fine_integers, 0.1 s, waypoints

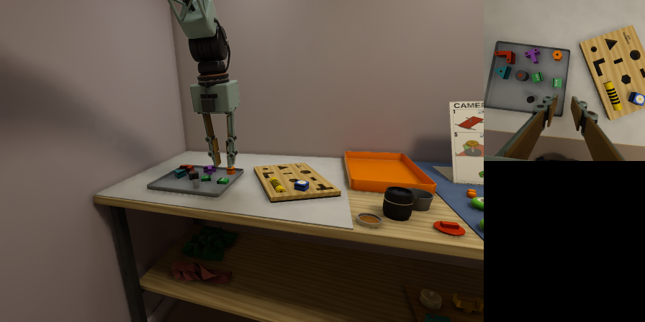R 1021 73 111, 15 0 -99, -4 -100 -1, 37. Base. Camera 323 -232 327, 91 31 -29, 32 -95 -4
102098,7302,11100,-31246,643,-2329,3735,0,0,0

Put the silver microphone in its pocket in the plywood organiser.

101524,12616,10962,-31144,525,-2342,3735,0,22,-4
